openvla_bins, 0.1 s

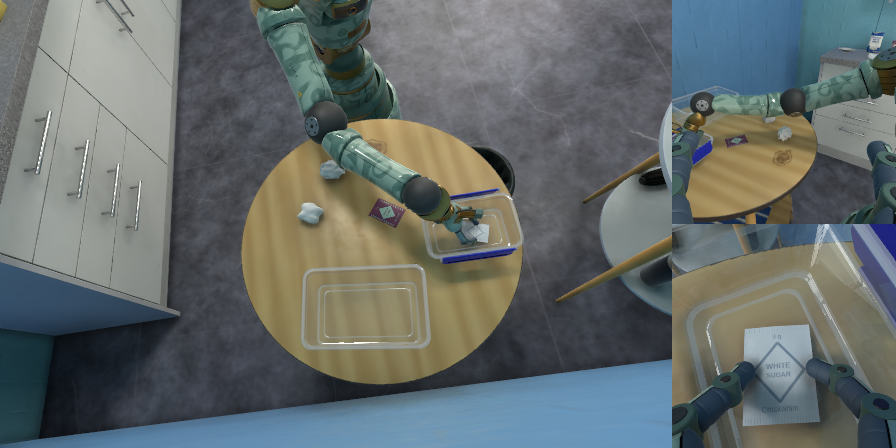R 279 15 800, 73 38 56, -22 92 -33, 26, tips 0 -20 97, 0 16 97. L 304 -454 667, -81 59 3, -53 -75 40, 83, tips 0 50 96, 0 -49 97. Camera 800, -16 -37 -92

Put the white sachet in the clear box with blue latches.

128 128 128 128 128 128 35 128 128 128 128 128 128 128 128 128 128 128 128 255 128 128 128 128 128 128
